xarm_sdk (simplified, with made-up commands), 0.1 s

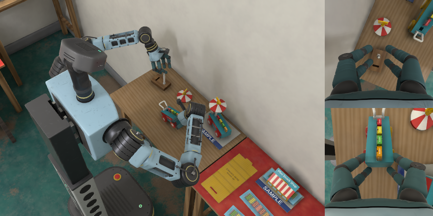R 447 -107 78, 1 44 -90, 100 -2 0, 49, tips 19 -31 130, 19 34 131, -19 27 131, -19 -25 130. L 564 164 143, 19 -45 -87, -92 -40 1, 27, tips 19 21 131, 19 -21 131, -19 -21 131, -19 21 131. Base. Camera -230 -840 1578, 35 46 -81, 78 -63 -2
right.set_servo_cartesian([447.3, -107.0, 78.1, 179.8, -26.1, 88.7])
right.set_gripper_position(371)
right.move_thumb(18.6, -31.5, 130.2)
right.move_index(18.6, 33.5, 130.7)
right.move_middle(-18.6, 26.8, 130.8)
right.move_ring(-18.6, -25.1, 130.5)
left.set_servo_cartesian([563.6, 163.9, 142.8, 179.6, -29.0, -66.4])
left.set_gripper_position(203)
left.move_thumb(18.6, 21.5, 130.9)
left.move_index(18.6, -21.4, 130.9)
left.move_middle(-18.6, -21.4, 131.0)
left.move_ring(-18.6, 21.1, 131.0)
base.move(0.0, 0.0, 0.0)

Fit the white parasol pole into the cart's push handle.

right.set_servo_cartesian([447.5, -107.1, 78.0, 179.8, -26.1, 88.7])
right.set_gripper_position(258)
right.move_thumb(18.6, -0.3, 119.6)
right.move_index(18.6, -13.6, 108.6)
right.move_middle(-18.6, -13.5, 109.3)
right.move_ring(-18.6, 13.5, 109.1)
left.set_servo_cartesian([564.7, 159.7, 118.1, 180.0, -27.9, -66.6])
left.set_gripper_position(202)
left.move_thumb(18.6, 21.6, 130.9)
left.move_index(18.6, -21.3, 131.0)
left.move_middle(-18.6, -21.4, 130.7)
left.move_ring(-18.6, 21.7, 131.1)
